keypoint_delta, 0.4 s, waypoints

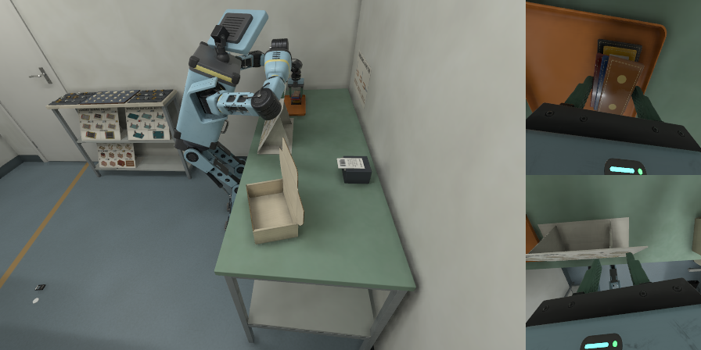R 52 484 1191, 0 100 0, 3 0 -100, 45. L 182 747 1776, 0 100 -1, 98 0 -22, 69. Base. Camera 802, -5 64 76, 100 8 0

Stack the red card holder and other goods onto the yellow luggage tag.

R500500500 L503519507498499510505499493 B500500500
